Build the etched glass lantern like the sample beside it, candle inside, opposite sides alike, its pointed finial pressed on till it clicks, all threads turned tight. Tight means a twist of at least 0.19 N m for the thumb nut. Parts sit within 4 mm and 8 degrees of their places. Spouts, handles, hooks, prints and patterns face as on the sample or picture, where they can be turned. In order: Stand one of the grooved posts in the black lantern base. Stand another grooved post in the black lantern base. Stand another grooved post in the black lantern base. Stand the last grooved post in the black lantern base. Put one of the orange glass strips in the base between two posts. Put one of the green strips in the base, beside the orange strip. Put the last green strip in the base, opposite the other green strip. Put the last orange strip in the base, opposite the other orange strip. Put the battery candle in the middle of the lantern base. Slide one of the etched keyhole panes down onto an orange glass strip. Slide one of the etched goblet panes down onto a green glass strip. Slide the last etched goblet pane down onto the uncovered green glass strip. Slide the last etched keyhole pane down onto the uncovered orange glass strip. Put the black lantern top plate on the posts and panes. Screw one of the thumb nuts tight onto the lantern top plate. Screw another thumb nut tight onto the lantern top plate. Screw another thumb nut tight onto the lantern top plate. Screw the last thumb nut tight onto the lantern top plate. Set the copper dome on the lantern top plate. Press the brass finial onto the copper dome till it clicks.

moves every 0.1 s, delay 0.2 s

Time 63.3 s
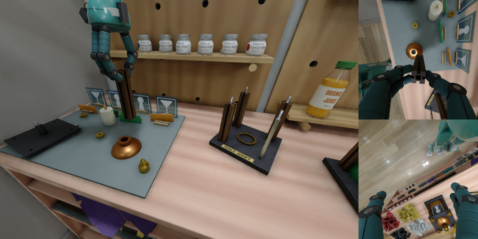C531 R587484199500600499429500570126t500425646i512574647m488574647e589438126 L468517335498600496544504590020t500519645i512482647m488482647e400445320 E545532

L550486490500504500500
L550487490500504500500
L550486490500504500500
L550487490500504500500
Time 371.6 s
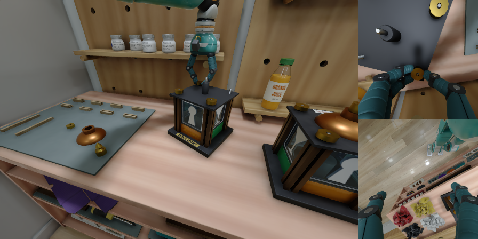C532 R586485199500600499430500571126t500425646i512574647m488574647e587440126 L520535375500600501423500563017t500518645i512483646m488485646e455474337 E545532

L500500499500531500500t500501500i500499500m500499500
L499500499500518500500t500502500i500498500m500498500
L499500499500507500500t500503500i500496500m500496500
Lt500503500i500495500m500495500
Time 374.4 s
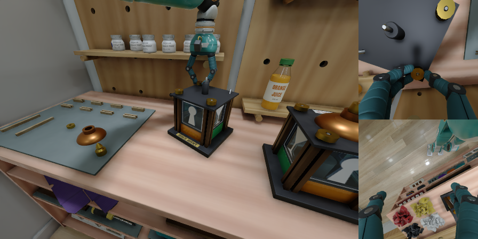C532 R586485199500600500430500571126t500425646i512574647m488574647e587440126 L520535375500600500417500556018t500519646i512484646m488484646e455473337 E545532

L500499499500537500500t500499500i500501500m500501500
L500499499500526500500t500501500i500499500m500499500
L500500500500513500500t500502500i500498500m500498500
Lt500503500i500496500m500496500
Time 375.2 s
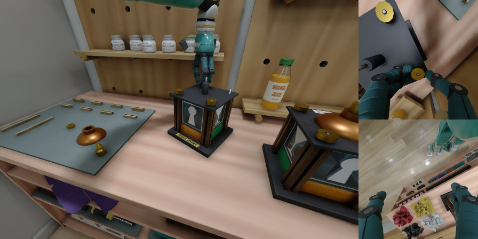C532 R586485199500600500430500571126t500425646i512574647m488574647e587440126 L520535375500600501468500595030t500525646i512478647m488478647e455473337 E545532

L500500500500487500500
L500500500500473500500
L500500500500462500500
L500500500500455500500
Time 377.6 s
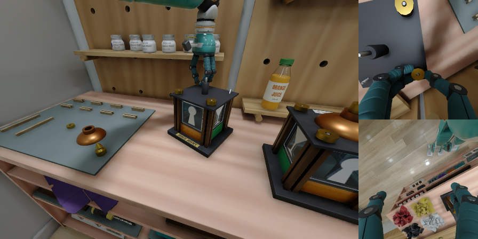C532 R586485198500600500430500571126t500425646i512574647m488574647e587440126 L520535374500600501455500589019t500520645i512483647m488484646e455474337 E545532

L500500500t500503500i500496500m500496500
Lt500505500i500493500m500492500
Lt500503500
Lm500496500
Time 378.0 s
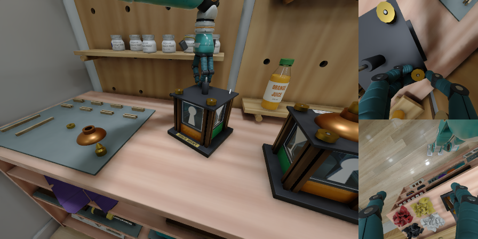C532 R586485199500600500430500571126t500425646i512574647m488574647e587440126 L519535374500600501466500594027t500524645i512480647m488480647e455474337 E545532

L500499500500497500500
L500500500500484500500
L500500500500469500500
L500500500500459500500
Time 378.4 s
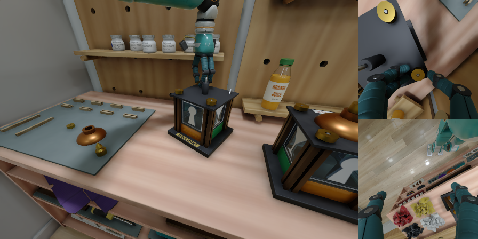C532 R586485198500600500430500571126t500425646i512574647m488574647e587440126 L519535374500600501462500593034t500526645i512475647m488475647e455474337 E545532

L500500500500455500500
L500500500500453500500
L500500500499452500500t500495500i500505500m500505500
L500500500499452500500
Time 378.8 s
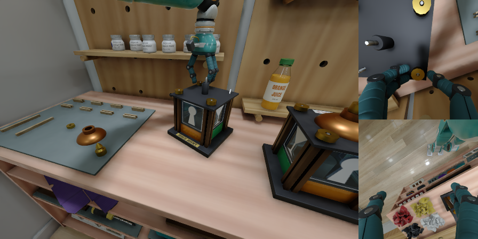C532 R586485198500600500430500571126t500425646i512574647m488574647e587440126 L519535374500600501416500555034t500526645i512475647m488475647e454474337 E545532

L500500500500455501500t500495500i500505500m500505500
L500500500500465501500t500495500i500505500m500505500
L501500500500478500500t500495500i500505500m500505500
Lt500498500i500505500m500505500
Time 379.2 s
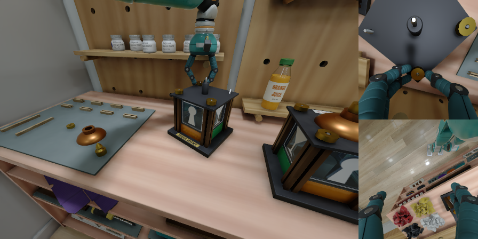C532 R586485199500600500430500571126t500425646i512574647m488574647e587440126 L520535374500600500400500491024t500521645i512480647m488480647e455474337 E545532

L501500500500502500500t500501500i500501500m500505500
L500500500500515500500t500498499i500501499m500501499
L500500499500527500500t500491497i500506498m500505498
L500500499500537500500t500485495i500510497m500508497
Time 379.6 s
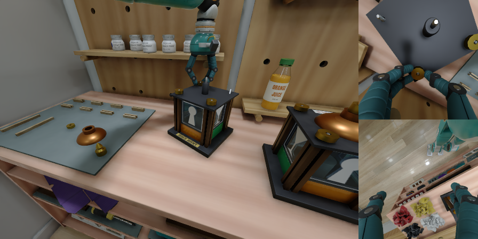C532 R586485198500600500430500571126t500425646i512574647m488574647e587440126 L520535374500600500402500482020t500521646i512482647m488484647e455474337 E545532

L500500500500543500500t500487495i500509497
L501500500500545499500t500486495i500509497m500510497
L501500499500545499500m500510496
L500500499500545500500t500485494i500510496m500511496
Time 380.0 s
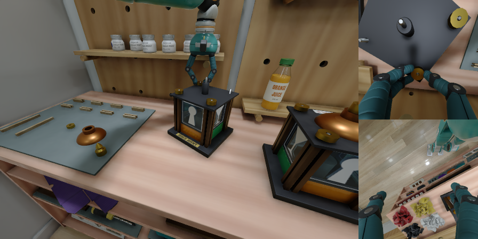C532 R586485198500600500430500571126t500425646i512574647m488574647e587440126 L520535374500600500407500537017t500518645i512484646m488484647e455474337 E545532

L500500499500544500500t500489496i500508497m500508497
L500500499500539500500t500497499i500502499m500502499
L500500499500530500500t500501500i500499500m500499500
L500500499500517500500t500502500i500497500m500497500
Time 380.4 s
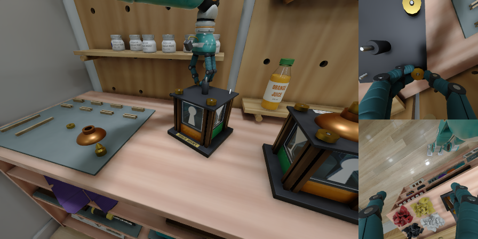C532 R586485198500600500430500571126t500425646i512574647m488574647e587440126 L520535374500600500448500585017t500518645i512484646m488485646e455474337 E545532

Lt500503500i500496500m500496500
Lt500503500i500495500m500494500
L500500500500500500500t500506499i500494500m500492500
Li500495500m500494500
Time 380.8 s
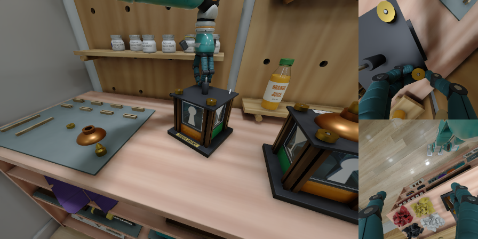C532 R586485198500600500430500571126t500425646i512574647m488574647e587440126 L520535374500600500467500595024t500522646i512481646m488481647e455474337 E545532

Lt500502500
L500500500500492500500
L500500500500478500500
L500500500500465500500
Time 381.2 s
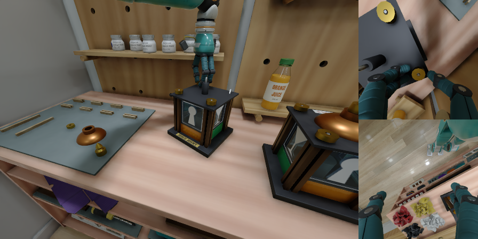C532 R586485199500600500430500571126t500425646i512574647m488574647e587440126 L520535374500600500466500594034t500527645i512475646m488475647e455474337 E545532

L500500500500456500500
L500500500500453500500
L500500501500452501500
L500500501500452501500t500495500i500504500m500505500
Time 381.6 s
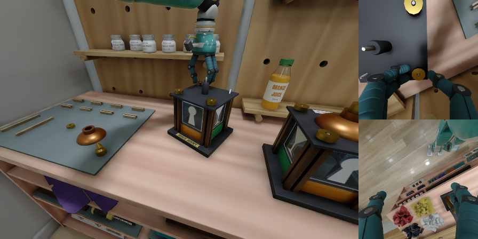C532 R586485199500600500430500571126t500425646i512574647m488574647e587440126 L520535374501600500429500570034t500526646i512475646m488475647e455474337 E545532

L500500500500452500500
L499500500500458500500t500495500i500504500m500505500
L499500500500469500500t500495500i500504500m500505500
L500500500500483500500t500495500i500504500m500505500
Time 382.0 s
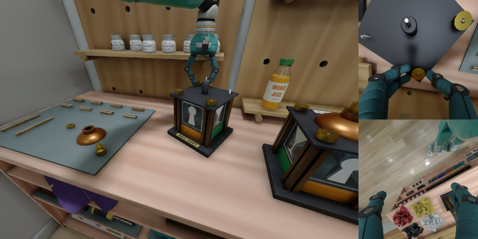C532 R586485199500600500430500571126t500425646i512574647m488574647e587440126 L520535374500600500400500499027t500522646i512478646m488479647e455474337 E545532

L500500500500496500500t500499500i500504500m500505500
L501500500500508500500t500501499i500504500m500501500
L501500500500520500500t500493498i500503499m500504499
L500500500500531500500t500480492i500511496m500513495
